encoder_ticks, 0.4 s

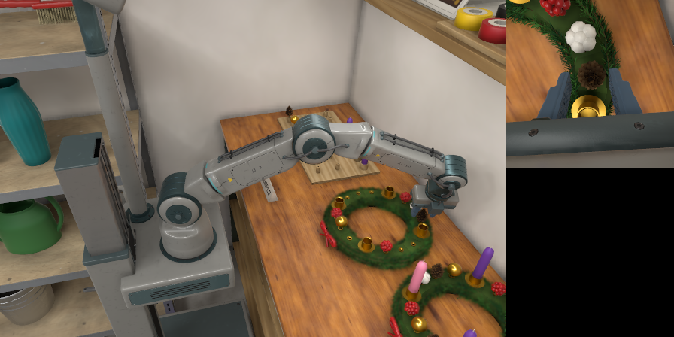R joints 11 57 -8 54 29 70 -96, 742 -99 84, 12 32 -94, 94 -33 0, 41. Torso joints 504. Base. Camera 85 -814 909, 16 78 -61, 97 -22 -2
2173,2692,1956,2667,2374,2846,955,41,504,0,0,2048

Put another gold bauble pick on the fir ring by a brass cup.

2096,2567,1923,2827,2396,2784,1035,48,504,0,0,2048
